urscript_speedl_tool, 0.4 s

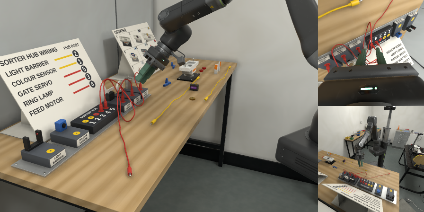R -66 313 1005, -62 76 -18, -36 -48 -80, 28. Base. Camera 465, 0 39 92, 100 0 0

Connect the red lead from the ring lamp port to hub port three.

speedl(in_tool([0.148, 0.209, 0.066, -0.15, 0.66, 0.83]), a=5)
rq_move(190)
set_base([0.000, 0.000, 0.000])
